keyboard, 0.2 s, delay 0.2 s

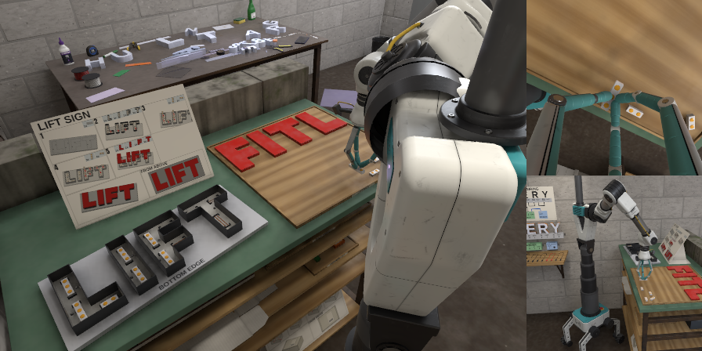R 267 629 872, 0 100 0, 81 -1 58, 5, tips 0 -11 199, 5 6 198, -6 5 197. Base. Camera 1549, -2 60 80, 100 3 0

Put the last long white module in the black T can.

> a27 r4 s12 x5
